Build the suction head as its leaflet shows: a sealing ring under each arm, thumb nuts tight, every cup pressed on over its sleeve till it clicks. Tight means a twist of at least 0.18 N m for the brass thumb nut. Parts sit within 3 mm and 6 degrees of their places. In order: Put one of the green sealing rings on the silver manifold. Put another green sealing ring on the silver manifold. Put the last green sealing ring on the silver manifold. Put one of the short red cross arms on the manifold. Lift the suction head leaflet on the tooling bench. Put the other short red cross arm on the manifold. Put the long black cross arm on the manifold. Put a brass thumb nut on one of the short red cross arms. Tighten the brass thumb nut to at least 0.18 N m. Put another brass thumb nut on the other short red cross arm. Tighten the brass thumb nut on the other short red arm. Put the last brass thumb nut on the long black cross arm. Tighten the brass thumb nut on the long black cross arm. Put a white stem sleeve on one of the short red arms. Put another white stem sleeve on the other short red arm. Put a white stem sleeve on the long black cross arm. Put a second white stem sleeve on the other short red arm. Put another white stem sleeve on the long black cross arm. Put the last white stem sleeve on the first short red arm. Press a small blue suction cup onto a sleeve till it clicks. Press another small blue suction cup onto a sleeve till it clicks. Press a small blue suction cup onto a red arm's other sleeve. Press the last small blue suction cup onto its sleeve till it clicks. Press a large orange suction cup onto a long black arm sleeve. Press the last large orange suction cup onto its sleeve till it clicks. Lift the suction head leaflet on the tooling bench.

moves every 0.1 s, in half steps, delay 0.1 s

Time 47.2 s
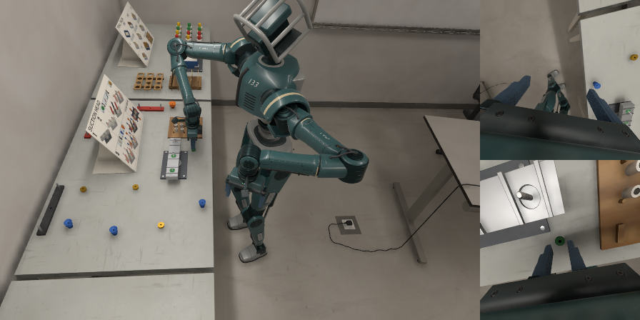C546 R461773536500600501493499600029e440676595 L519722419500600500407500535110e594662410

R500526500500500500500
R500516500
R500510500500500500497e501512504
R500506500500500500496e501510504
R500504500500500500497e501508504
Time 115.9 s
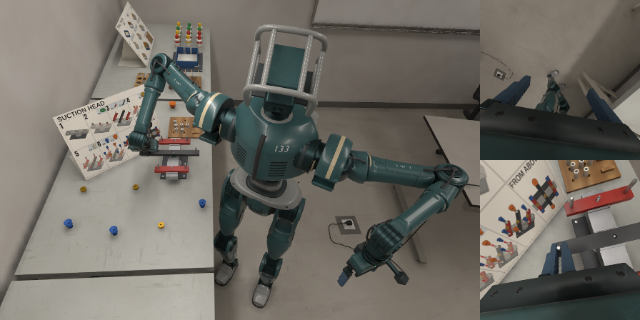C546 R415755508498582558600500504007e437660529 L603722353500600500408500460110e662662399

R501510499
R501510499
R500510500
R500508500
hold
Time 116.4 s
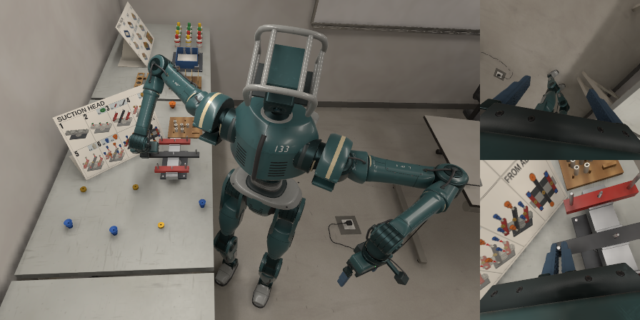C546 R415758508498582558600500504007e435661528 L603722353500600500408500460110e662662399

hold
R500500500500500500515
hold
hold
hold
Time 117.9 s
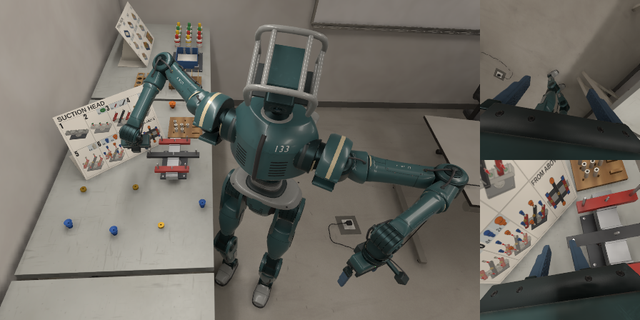C546 R405747502494585552599499513036e439660530 L603722353500600500408500460110e662662399

R396534432469452491500e469520477
R394538428467448490500e463524469
R394538425468446487500e458522460
R396536426469446483500e451528450
R397534428470448482500e446532438
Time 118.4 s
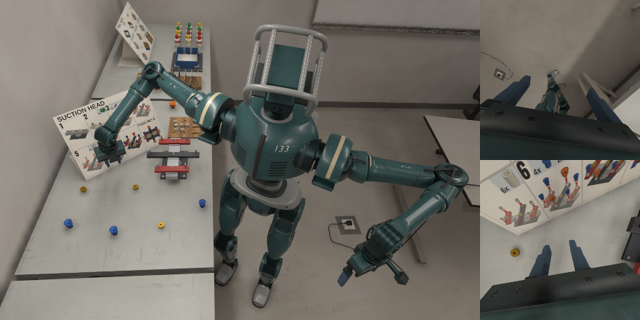C546 R378757483487597522583498555036e429666523 L603722353500600500408500460110e662662399

R401536432475452480500
R410534438479456482500
R422528445484468487500
R438526457492482494500
R459522473497492497500
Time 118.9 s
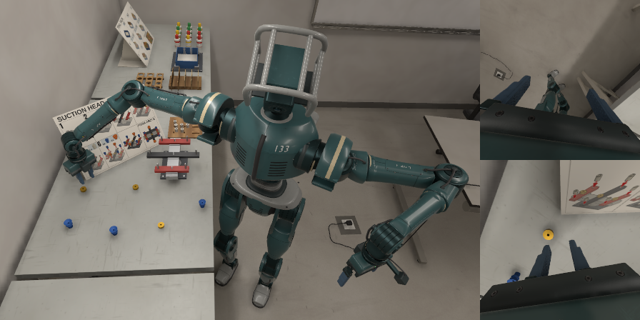C546 R356765468499600502559499581036e414674500 L603722353500600500408500460110e662662399

R476518487499496499500
R489512494
hold
hold
R499512504
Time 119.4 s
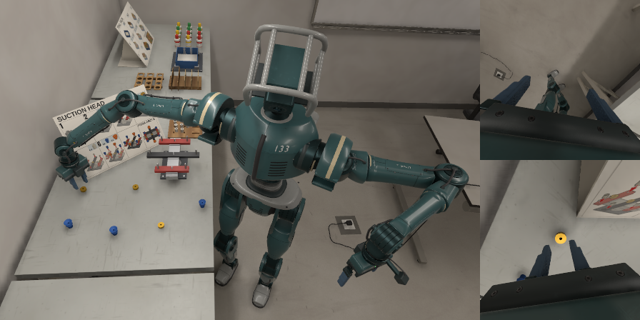C546 R350768464501600500555500583036e411677489 L603722353500600500408500460110e662662399

R497524506501500501500
R497532503
R497534503
R499532501499500501500
R500524503
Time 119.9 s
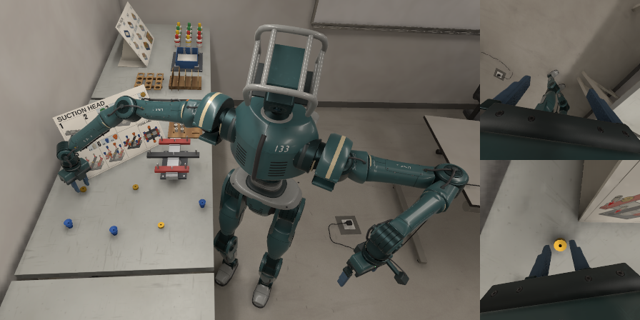C546 R349775465500600501555500583036e410680486 L603722353500600500408500460110e662662399

R500516500
R500510500500500500478
R500506500
hold
R500502500
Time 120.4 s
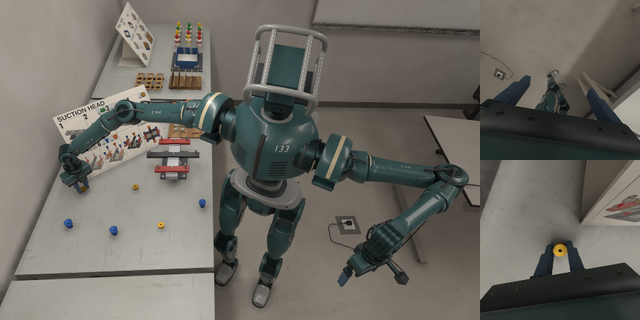C546 R349779466500600500555500583025e410683484 L603722353500600500408500460110e662662399

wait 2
R500492500 L499490496
R504478499 L496480490
R517458489 L493464479
R535446476 L492448469
R562444458 L489430460
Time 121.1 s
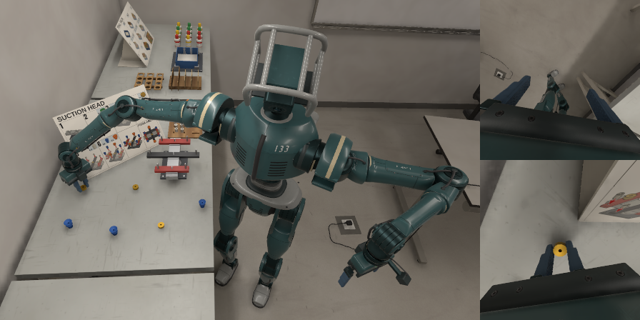C546 R351774465500600500555500583024e410679488 L602718351500600500408500460110e662663396

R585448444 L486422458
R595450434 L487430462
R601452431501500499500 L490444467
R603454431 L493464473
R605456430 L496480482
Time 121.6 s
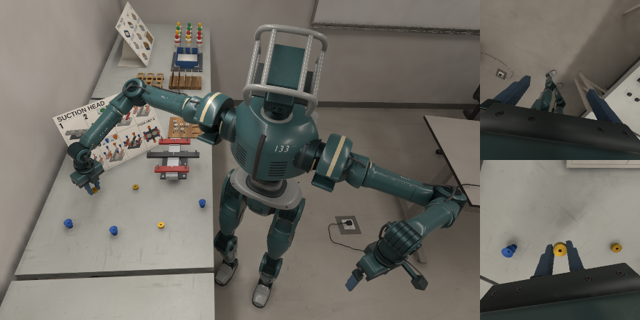C546 R369762451499600500555501583024e415673503 L599701341500600500408500460110e657668383

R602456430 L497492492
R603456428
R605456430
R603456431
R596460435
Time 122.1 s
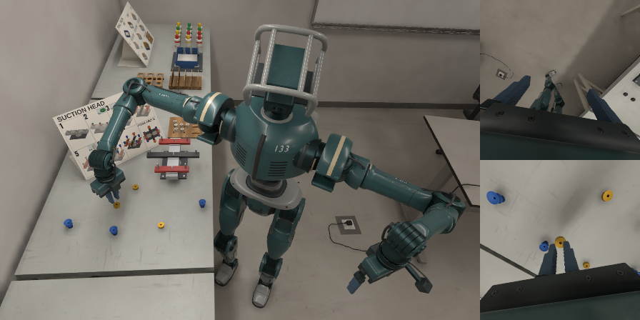C546 R400748430499600500555501583014e415672502 L599697338500600500408500460110e655670379

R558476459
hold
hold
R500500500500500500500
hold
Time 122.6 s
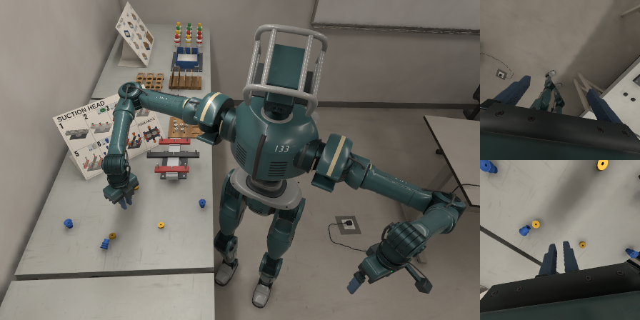C546 R413743421499600500556500583014e412673496 L598697338500600500408500460110e655670379

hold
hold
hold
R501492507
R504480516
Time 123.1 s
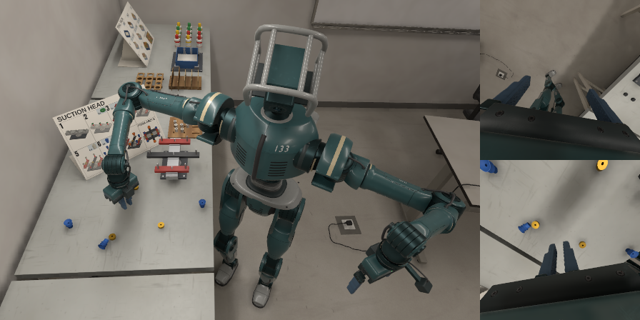C546 R413743421499600500556500583014e412673495 L599697338500600500408500460110e655669379

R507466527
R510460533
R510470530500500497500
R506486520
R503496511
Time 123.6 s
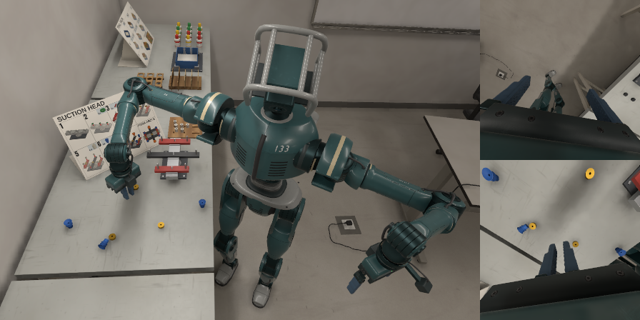C546 R415735428500600500556500583014e415671503 L599697338500600500408500460110e655669379

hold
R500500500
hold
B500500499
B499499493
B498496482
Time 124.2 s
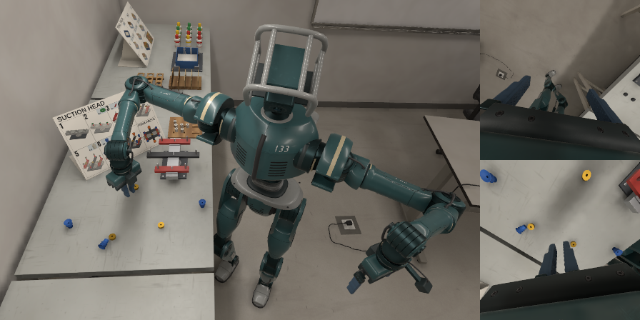C546 R415734429500600500556500583014e416671504 L598697338500600500408500460110e655669379

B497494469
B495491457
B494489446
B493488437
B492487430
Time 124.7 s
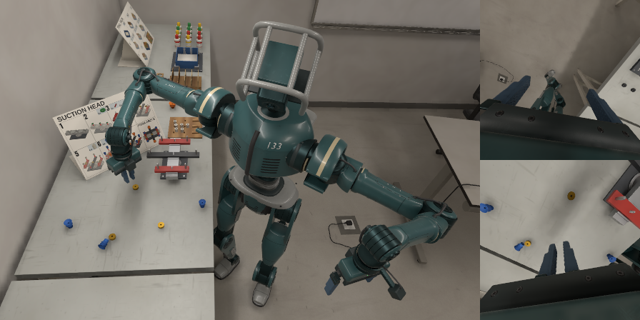C546 R410734449500600500566500575014e421671523 L581697335500600500404500472110e642670369

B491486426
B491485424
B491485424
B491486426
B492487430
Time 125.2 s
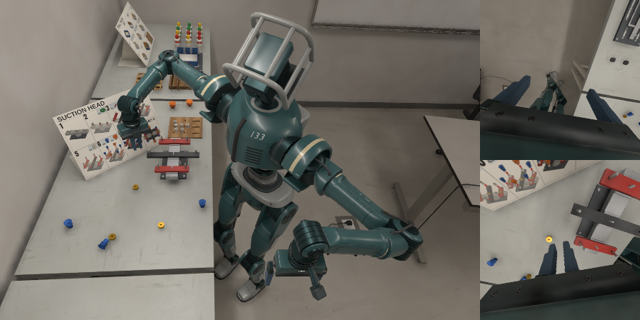C546 R409734489500600500582500557014e440671562 L546697336500600500400500496110e610670353

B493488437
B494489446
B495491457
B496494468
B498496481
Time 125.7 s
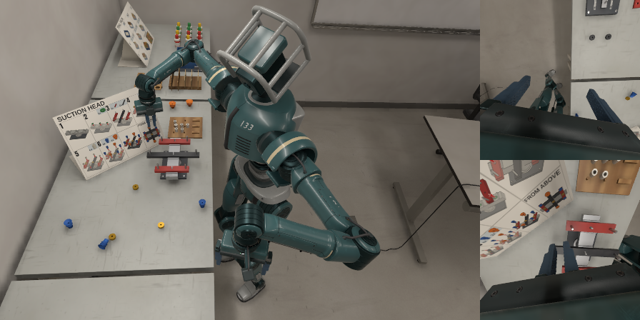C546 R417734528500600499594500535014e462671588 L513697346500600500402500521110e582670347

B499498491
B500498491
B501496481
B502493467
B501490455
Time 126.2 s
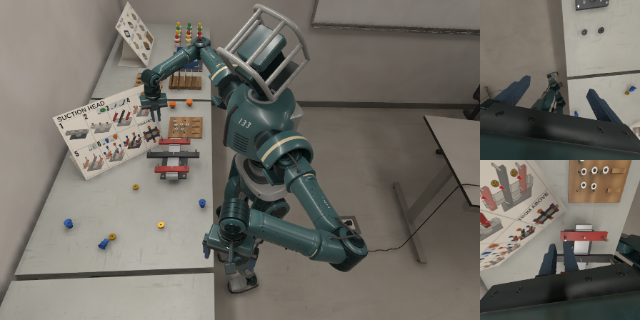C546 R421734536500600500596500529014e469671594 L505697349500600500404500527110e574669346

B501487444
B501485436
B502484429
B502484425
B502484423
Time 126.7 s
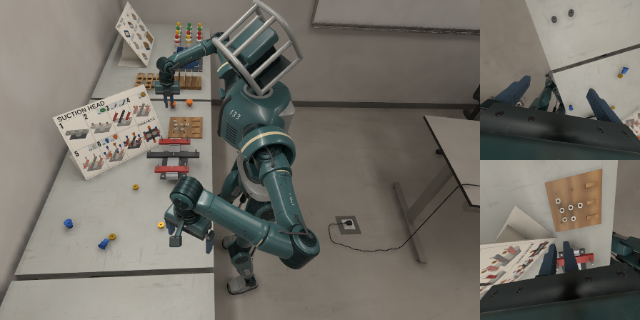C546 R433734566500600500600500508014e492671612 L475697365500600500412500547110e543670347

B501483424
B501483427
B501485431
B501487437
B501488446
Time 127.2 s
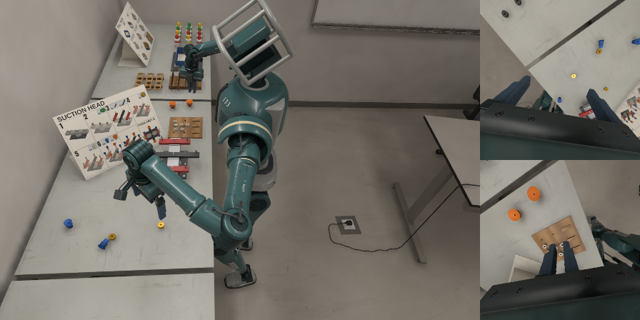C546 R457734599500600499598500480014e527671626 L443697394500600500428500569110e503670358

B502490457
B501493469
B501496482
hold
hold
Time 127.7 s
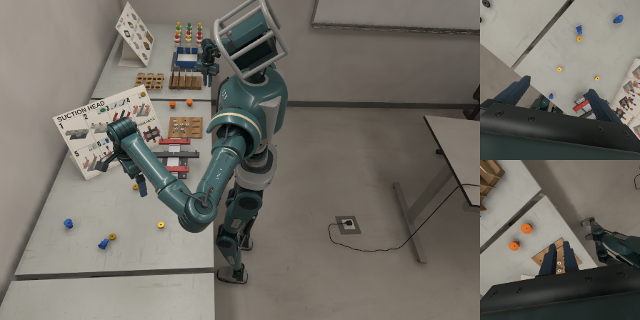C546 R474734613500600499594500466014e547671630 L430697413500600500439500579110e483670368

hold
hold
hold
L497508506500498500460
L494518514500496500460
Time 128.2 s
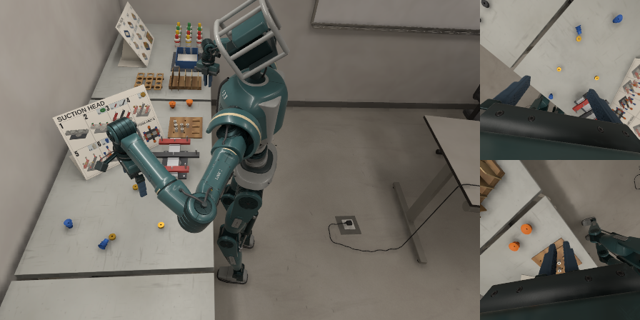C546 R474734613500600500594500466014e547671630 L430697413500600500439500579109e483670368

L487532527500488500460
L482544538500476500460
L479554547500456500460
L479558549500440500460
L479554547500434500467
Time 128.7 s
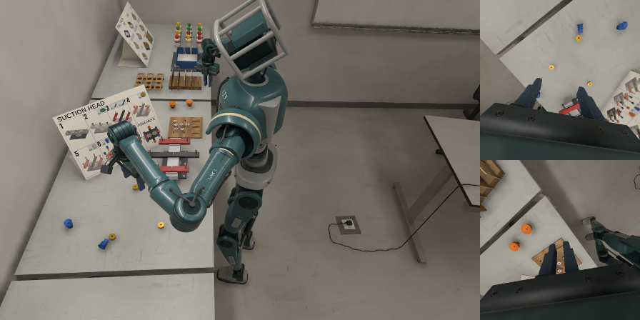C546 R474734613500600500594500466014e547671630 L426708422500600500421500561064e477673370

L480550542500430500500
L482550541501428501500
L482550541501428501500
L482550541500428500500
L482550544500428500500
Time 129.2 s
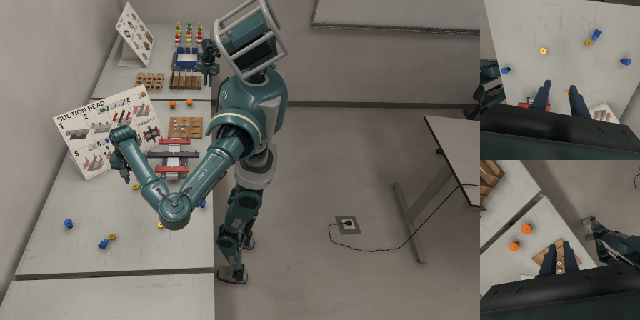C546 R474734613500600500594500466014e547671630 L420722433500600500400500501036e467680375

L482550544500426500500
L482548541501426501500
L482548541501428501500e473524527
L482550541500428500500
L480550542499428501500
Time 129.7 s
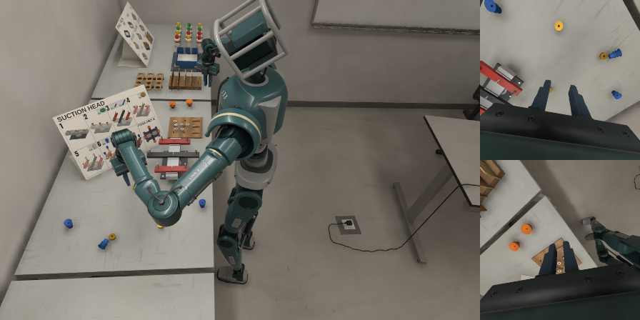C546 R474734613500600500594500466014e547671630 L415735445500600500422501438036e459688383

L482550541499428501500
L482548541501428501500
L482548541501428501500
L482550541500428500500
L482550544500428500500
